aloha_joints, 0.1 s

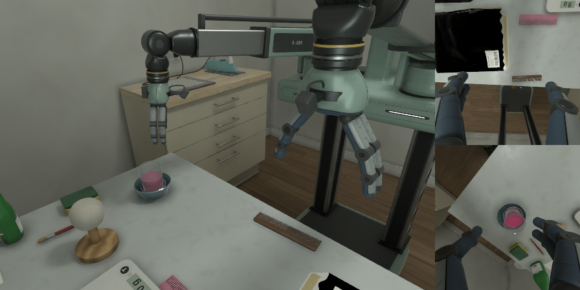R joints 14 95 198 -1 -90 -64, 662 -335 205, 6 -4 -100, 65 76 1, 86, tips 0 -52 146, 12 51 147, -12 51 147. L joints -1 103 223 0 -103 91, 678 160 293, 0 0 -100, 0 -100 0, 126, tips 0 75 145, 12 -74 147, -12 -74 147. Torso joints 639. Camera 1027 316 509, -60 -67 -44, -73 68 -5
[-0.016, 1.789, 0.223, 0.000, -1.790, 1.586, 1.00, 0.000, 0.075, 0.145, 0.012, -0.074, 0.147, -0.012, -0.074, 0.147, 0.253, 1.652, 0.198, -0.026, -1.579, -1.122, 0.68, 0.000, -0.052, 0.146, 0.012, 0.051, 0.147, -0.012, 0.051, 0.147, 0.639]

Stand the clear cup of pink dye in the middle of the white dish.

[-0.016, 1.789, 0.223, 0.000, -1.789, 1.586, 1.00, 0.000, 0.075, 0.145, 0.012, -0.074, 0.147, -0.012, -0.074, 0.147, 0.252, 1.672, 0.183, -0.026, -1.602, -1.121, 0.68, 0.000, -0.053, 0.145, 0.012, 0.051, 0.146, -0.012, 0.051, 0.146, 0.639]
